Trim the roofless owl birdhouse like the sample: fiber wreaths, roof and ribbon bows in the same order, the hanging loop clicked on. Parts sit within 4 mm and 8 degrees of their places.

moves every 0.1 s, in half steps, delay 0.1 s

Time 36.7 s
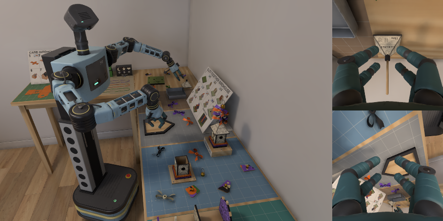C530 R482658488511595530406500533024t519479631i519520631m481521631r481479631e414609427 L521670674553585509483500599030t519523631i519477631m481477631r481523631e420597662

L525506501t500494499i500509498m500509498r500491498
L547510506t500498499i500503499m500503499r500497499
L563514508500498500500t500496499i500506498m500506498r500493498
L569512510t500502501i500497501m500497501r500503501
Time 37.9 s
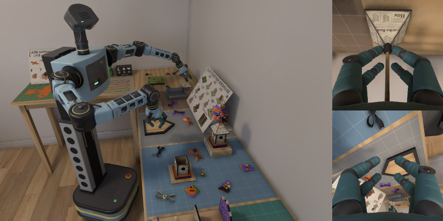C530 R482658488511595530406500533024t519479631i519520631m481521631r481479631e414608427 L539674677552585510481500598012t519514631i519485631m481487631r481513631e440603653

Lt500501500i500499500m500505500r500495500
Lm500505500r500495500
Li500500499m500505500r500495500
Lt500499500i500502500m500503500
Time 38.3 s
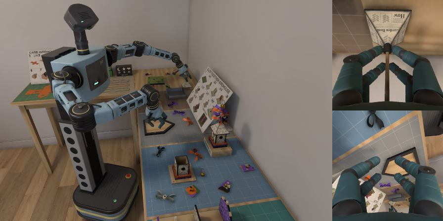C530 R482658488511595530406500533024t519479631i519520631m481521631r481479631e414608427 L539674677552585510481500598014t519515631i519484631m481492631r481508631e440603653

Lt500495499i500507498m500504498r500495498
Lt500492497i500512496m500509495r500491495
Lt500490496i500515494m500512493r500488493
L496486497m500511494
L496468497m500511495
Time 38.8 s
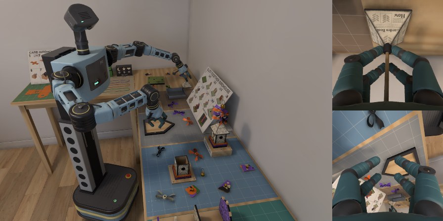C530 R482658488511595530406500533024t519479631i519520631m481521631r481479631e414608427 L539673677552585510481500598010t519512631i519486631m481494630r481506630e439603653

L491446480500510500500
L484430452500524500500r500489495
L474428422500550500500
L467438396500578500500
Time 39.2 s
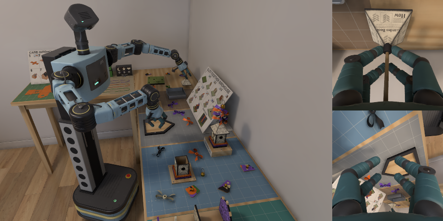C530 R482658488511595530406500533024t519479631i519520631m481521631r481479631e414608427 L537664671553585504493500600010t519512631i519486631m481494630r481506630e434600656

L460454382500602500500
L458468374500614500500
L457478372500618500500
L455484371497620499500
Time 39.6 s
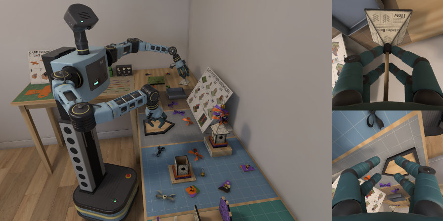C530 R482658488511595530406500533024t519479631i519520631m481521631r481479631e414609427 L530658650545585474551499586010t519512631i519486631m481494630r481506630e430598658

L454488369497620499500
L453490372497620499500
L451494373498620501500
L449498374498620501500e565506460
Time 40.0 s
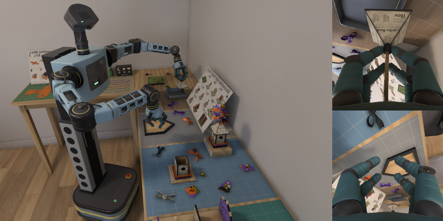C530 R482658488511595530406500533024t519479631i519520631m481521631r481479631e414608427 L522656629518585451594499533010t519512631i519486631m481494630r481506630e436599655

L450500375498608501500e566504458
L453502376498586501500
L458502392498560501500
L466502414
